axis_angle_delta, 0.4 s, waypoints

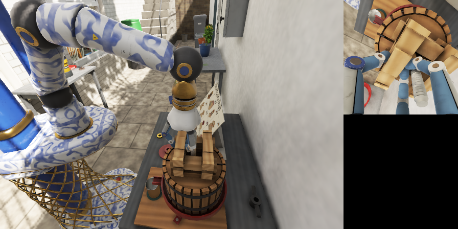R 500 -288 340, -4 2 -100, 94 -34 -5, 20, tips 0 -29 146, 6 11 141, -6 11 141. Base. Camera 429 -616 701, 11 80 -58, 98 -18 -8

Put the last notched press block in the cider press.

position: 0.0 0.0 -0.6; gripper: 0.5; thumb: 0.0 1.9 -0.8; index: -0.7 -1.1 -0.7; middle: 0.8 -1.1 -0.7
base: 0.0 0.0 0.0
